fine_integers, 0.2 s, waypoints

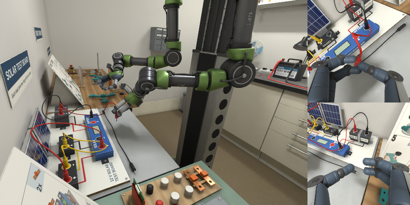R 438 -252 136, 73 30 -61, 43 -90 7, 17, tips 0 -18 130, 12 17 131, -12 17 130. L 425 -16 84, 62 -24 -74, -63 -71 -30, 0, tips 0 7 128, 12 -13 131, -12 0 127. Base. Camera 608 632 421, -46 -80 -37, -88 47 8
43797,-25196,13626,-26251,-6433,-13193,1750,0,-1779,12955,1151,1681,13057,-1152,1681,13043,42533,-1563,8443,-26502,11736,-11095,0,0,660,12799,1152,-1339,13110,-1151,-25,12738,0,0,0

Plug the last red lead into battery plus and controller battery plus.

43731,-25249,13690,-26253,-6432,-13193,1842,0,-1798,12964,1151,1783,13084,-1151,1720,13053,44430,-3364,9743,-29824,5381,-14672,0,0,-746,11796,1152,364,12109,-1151,693,12232,57,-41,6
